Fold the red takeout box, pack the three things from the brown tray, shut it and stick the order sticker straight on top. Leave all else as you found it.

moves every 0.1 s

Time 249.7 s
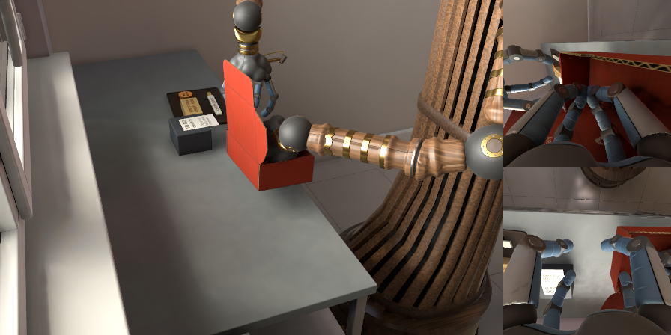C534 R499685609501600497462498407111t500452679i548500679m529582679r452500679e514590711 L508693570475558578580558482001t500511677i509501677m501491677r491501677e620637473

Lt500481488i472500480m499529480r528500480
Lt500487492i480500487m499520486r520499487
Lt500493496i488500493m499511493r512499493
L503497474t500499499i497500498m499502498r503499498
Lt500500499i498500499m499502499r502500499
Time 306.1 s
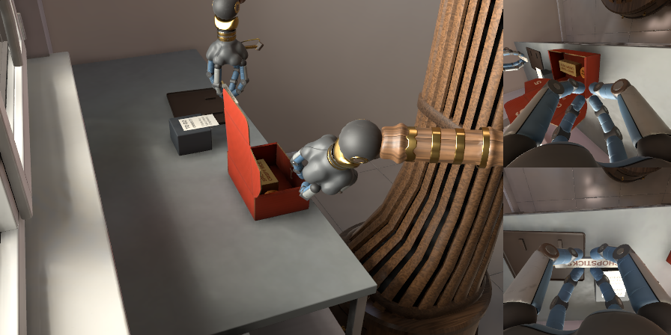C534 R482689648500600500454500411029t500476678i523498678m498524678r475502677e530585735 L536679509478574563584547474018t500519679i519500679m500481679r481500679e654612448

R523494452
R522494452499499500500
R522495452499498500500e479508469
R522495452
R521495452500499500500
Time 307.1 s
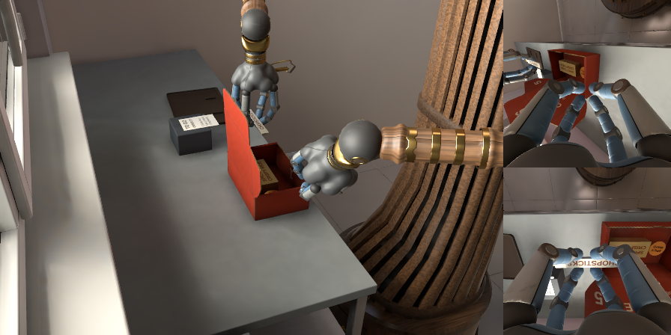C534 R504686593500600500457500410029t500476678i523498678m498524678r475502677e509595696 L536679509478574563584547474018t500519679i519500679m500481679r481500679e654612448

R515500450
R515501451
R514501451e493507449
R513507453e496507450
R510515458e501510455
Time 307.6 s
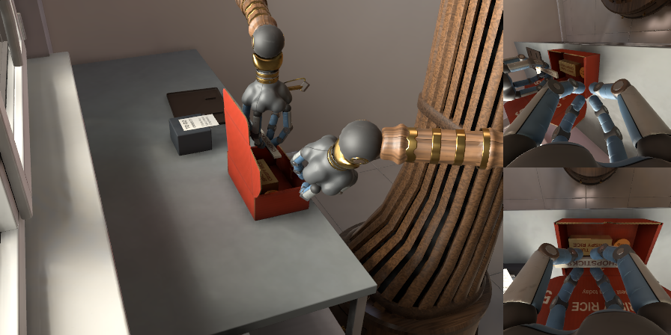C534 R511688565500600501457501410029t500476678i523498678m498524678r475502677e505601668 L536679509478574563584547474018t500519679i519500679m500481679r481500679e654612448

R503527474e506515470
R497537491499500501500e508517486
R495533500
R497524502
R498518502
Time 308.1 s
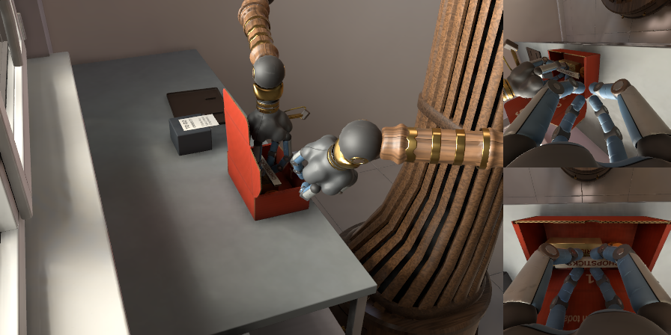C534 R511704558500600501457500410029t500476678i523498678m498524678r475502677e508608659 L536679509478574563584547474018t500519679i519500679m500481679r481500679e654612448

R499515501
R500509501
hold
Rt499507496i491508496m509491495
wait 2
R500501502t499513494i483509491m509482491r516491492
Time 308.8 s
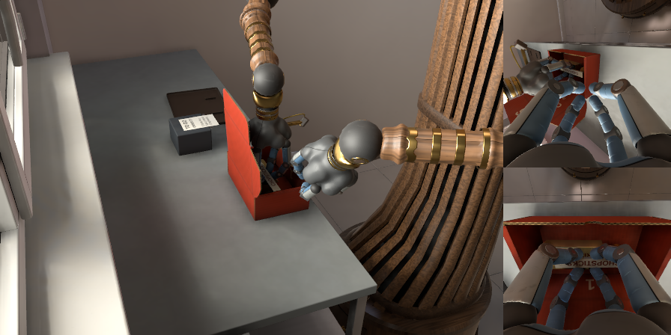C534 R510708557500600500457500410029t500476677i523498678m498524678r475502677e509610659 L536679509478574563584547474018t500519679i519500679m500481679r481500679e654612448

R499502502t499513494i483504491m507482491r516496492
Rt500504498i494502497m503494497r505498497
Rt500499500i501500500m500501500r499499500
Rt500497500i502501500m500502500r498499500
Rt500497500i503501500m500503500r498499500
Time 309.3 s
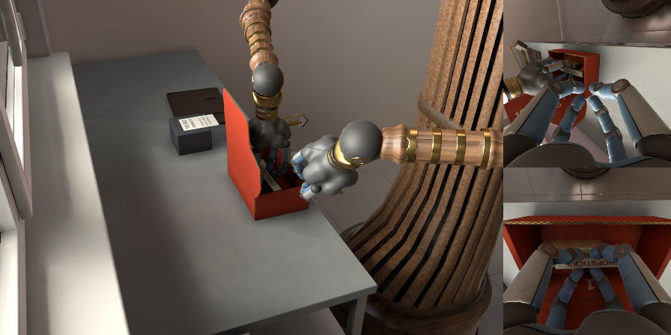C534 R510708557500600500457500410029t500476677i523497677m497524678r474503677e509610659 L536679509478574563584547474018t500519679i519500679m500481679r481500679e654612448

Rt500496500i503502500m501503500r497498500
Rt500493501i509502501m501508501r493498501
Rt500484502i517503502m502516502r485497502
Rt500476502i525503502m503524502r477497502
Rt500471501i531503501m503529501r471497501
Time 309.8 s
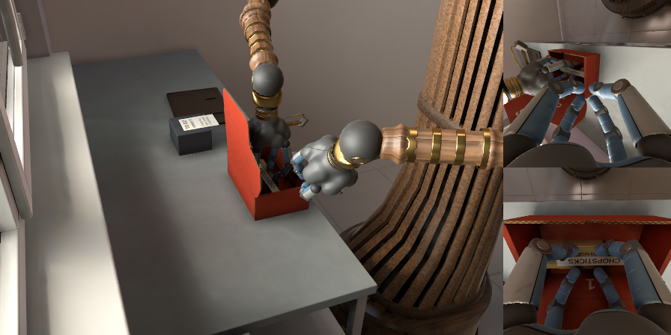C534 R510708558499600500457500410057t500461678i537500678m499538678r462500678e509610659 L536679509478574563584547474018t500519679i519500679m500481679r481500679e654612448

Rt500469500i533502499m502532499r468498499
Rt500484500i529501499m501522499r479500499
Rt500500501i522500499m499503500r496501500
Rt500508501i498499501m499494501r506501501
Ri488499502m499492501r508501501
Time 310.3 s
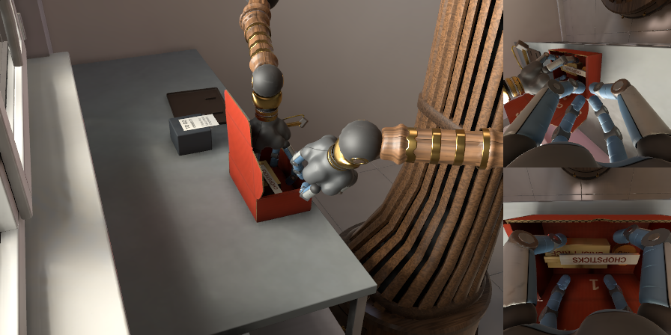C534 R510709558499600500457500410104t500439679i572501677m500562678r437499678e509611659 L536679509478574563584547474018t500519679i519500679m500481679r481500679e654612448

Ri486499502
hold
hold
Rr501500500 L499500500t500498500i498500500m500502500r503500500
L491502495t500497499i495500498m500505498r505500498
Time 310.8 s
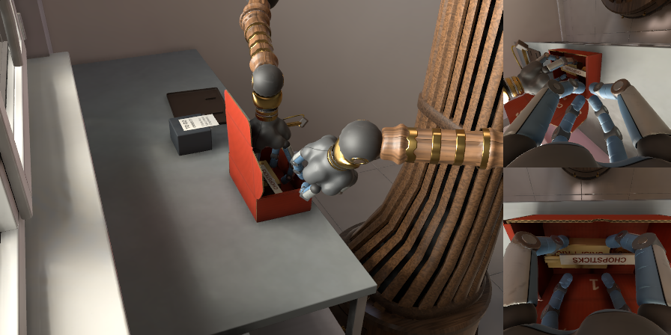C534 R510708558499600500457500410097t500442679i558500679m500558679r442500679e509610659 L535679508478574563584547474017t500518679i519500679m500481679r481500679e654612448

R500499502 L480504488t500498500i498500500m500502500r502500500
R498499507 L468505483498504500500t500496500i496500500m500504500r504500500e459495497
R495500512 L459506481496509500500i497500501m500503501e443492498
R495504512 L457505484495514500500t500496500i495500500m500504500r504500500e434499507
R497509509 L459503488494518499500t500496500i495500500m500505500r505500500e431505516
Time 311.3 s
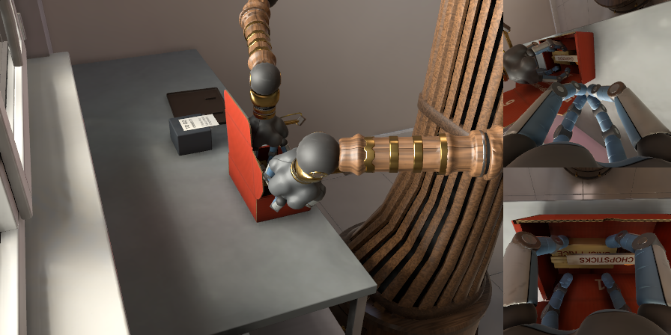C534 R508709561499600500457500410097t500442679i558500679m500558679r442500679e509610662 L517682499487577563580546461007t500513679i514500679m500486679r487500679e630611449

R499512506 L463502494495518498500t500495500i494500500m500505500e430500519
R500512503 L467502500497516496500t500495500i494500500m500506500r506500500
R500512501 L471502505499512493500t500495499i495500498m500505499r505500499
R501514501 L479501515502505488500t500494497i491500495m500509496r508501496
R501513502e502504495 L486502523504498485500t500493496i490500495m500510495r509501495
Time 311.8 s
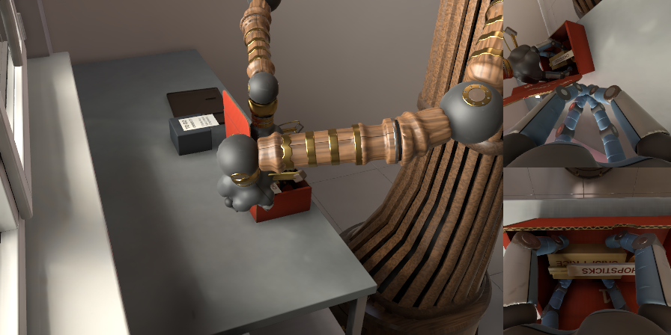C534 R508716562500600500457500410097t500442679i558500679m500558679r442500679e511614662 L502684499510578562571538441003t500511681i512500681m500488681r488499681e595607460

R501507501 L491502524504496485500m500509495
L493501520503497487500t500494497
L496501511502498493500
Rt500501500m500500501r500500501 L499500504m499508495r508500496
Ri499500501
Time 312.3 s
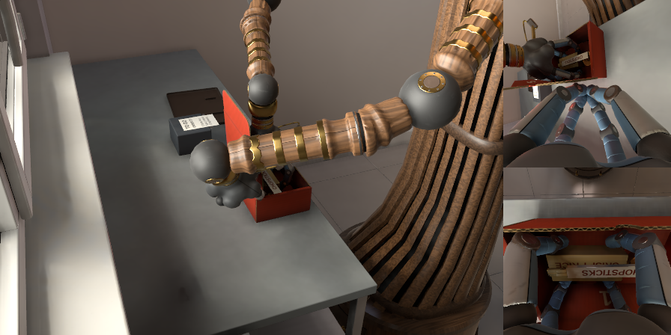C534 R507717562500600500457500410097t500442679i558500678m500558678r442500678e511613661 L498685508523570567581525447002t500511680i511500681m500489680r489500680e582607469

L501499500t500494497i491499495m499508496
L503499500
L511499500499499500500t500495497
Ri499500501 L521499500499497501500i492500496e526505483
L526498503498495505500i492499496e542508476
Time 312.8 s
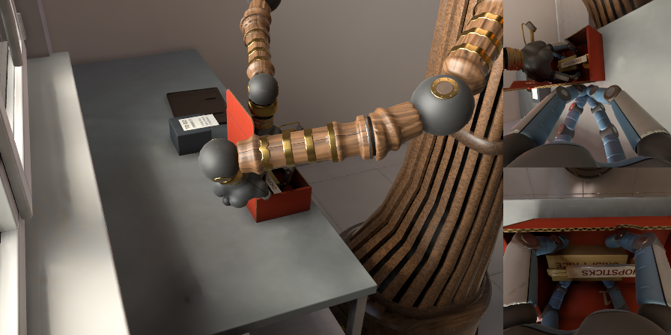C534 R507717562500600500457499410096t500442679i558500678m500557679r442500679e511613661 L501685508522571567581525447002t500510680i511499681m500488681r489499680e589608465

L526498507496494510500r507500496
Rt500502500 L524498512495493513500
Ri499501502 L522499515495492515500i493500496m499508495r507501496
L518499519498486513500t500496497
L514499523501478510500e560527503
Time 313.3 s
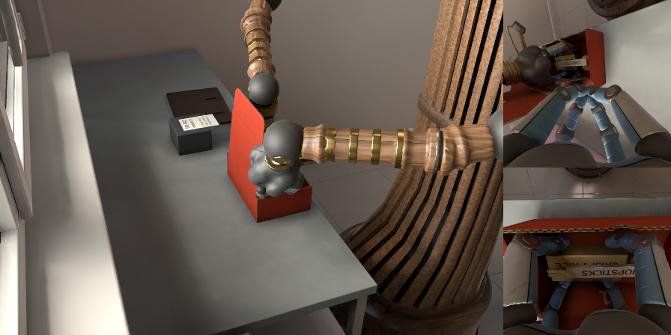C534 R508717562500600499457499410095t500443679i557500679m500557679r442500679e511613662 L514685514492578562583540460003t500511680i510499680m499488680r488500680e622618456

R500507502i500501501r501500501 L509499525504473508500m499507496e556530511
L503499525506471506500i494500496
Rm501501500 L497499525507471506500
L493499525508471506500i495499496
Rt500499500i501501501 L491499522507475505500t500496497
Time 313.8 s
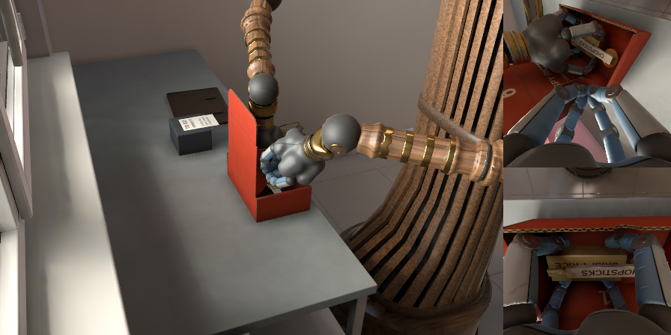C534 R508717562500600500457499410095t500443679i557500679m500558679r442499679e511613662 L513684526450568553585552512002t500511679i511500680m498489680r488501680e650636467

Rr502501500 L490499517505481505500i494499497r507500496
L495500507502493502500m500505497r506501496
L503501496498507498500
L507502485495519495500m500505497
L508501478493526494500
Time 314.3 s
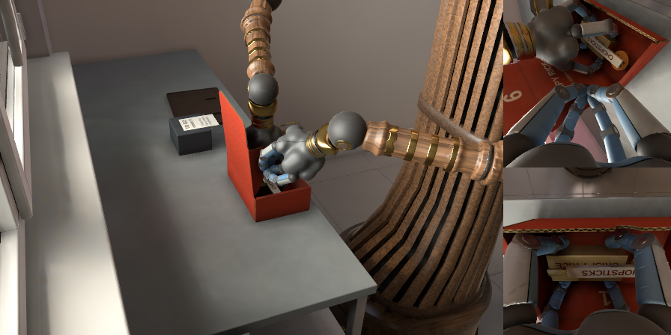C534 R507717562500600499457499410096t500442679i557500679m501558679r442500679e511613661 L512684526449568553584552514003t500512679i511499680m499489679r488501680e650637468

Rm499500500 L505499474493530495500
L501499472493531495500t500496498
L509498477494522496500t500501499i500499498m500500498r500501498
Rr503502501 L525498485495510497500t500516500i515499500m500485500r485500500e503484488
Ri502501501 L533499491t500523500i526499501m500473500r473500500e523492492
